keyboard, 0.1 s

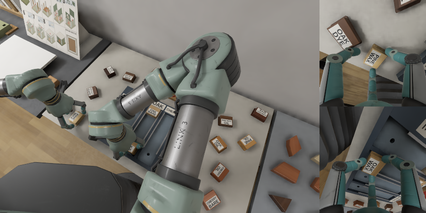R -126 611 156, 6 100 0, 50 -3 87, 46, tips 0 -25 145, 30 15 146, -31 15 147. L -380 630 288, 0 100 0, 86 0 51, 67, tips 0 42 147, 36 -21 147, -36 -21 147. Base. Camera 655, -2 88 47, 100 2 0

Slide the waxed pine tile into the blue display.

R> f2 s1 i1 j1 x15 middle 1 1 -1
